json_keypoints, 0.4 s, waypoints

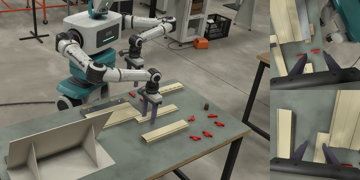R 506 -97 24, 0 0 -100, -92 39 0, 65. L 289 63 98, 0 0 -100, -92 38 0, 68. Base. Camera 1138 -1345 1006, -44 74 -50, 84 54 8
{"right": {"points": [505.5, -96.8, 143.9, 544.5, -113.0, 23.9, 466.5, -80.2, 23.9]}, "left": {"points": [288.3, 62.7, 217.5, 248.2, 79.2, 97.4, 329.1, 45.8, 97.7]}, "base": [0.0, 0.0, 0.000]}

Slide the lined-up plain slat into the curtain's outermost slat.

{"right": {"points": [469.7, -183.2, 140.9, 508.7, -199.4, 20.9, 430.5, -167.2, 21.0]}, "left": {"points": [287.6, 62.1, 217.5, 248.1, 78.6, 97.2, 329.0, 45.2, 97.9]}, "base": [0.1, -0.1, 0.000]}
